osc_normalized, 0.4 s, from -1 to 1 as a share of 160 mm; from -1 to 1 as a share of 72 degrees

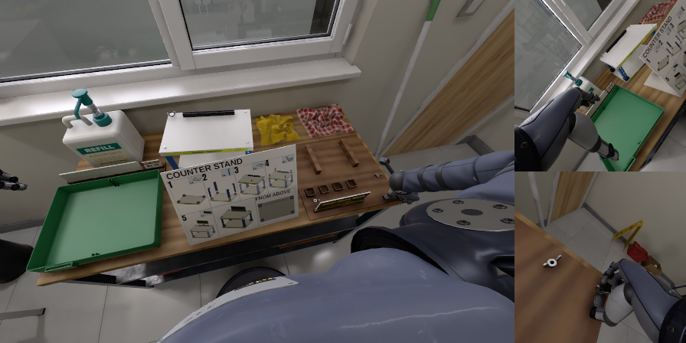R 250 -671 5, 0 0 -100, -11 -99 0, 13, tips 18 27 106, 18 67 108, 6 43 74, -10 40 66, -21 39 59. L 421 410 383, 0 0 -100, -86 50 0, 96, tips 15 12 123, 21 -104 125, 4 -106 125, -13 -107 121, -28 -104 102. Base. Head -20 57. Camera 116 -24 736, 51 -19 -84, -34 -94 0

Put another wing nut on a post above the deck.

[-0.004, 0.000, -0.005, 0.000, 0.000, 0.000, 0.83, 0.000, 0.024, 0.000, 0.000, -0.027, 0.004, 0.000, 0.000, 0.000, 0.000, 0.000, 0.000, 0.000, 0.000, 0.000, 0.000, 0.000, 0.000, 0.000, 0.000, 0.000, -0.99, 0.000, 0.000, 0.000, 0.000, 0.000, 0.000, 0.000, 0.000, 0.000, 0.000, 0.000, 0.000, 0.000, 0.000, 0.000, 0.000, 0.000, 0.000, 0.000, 0.000]
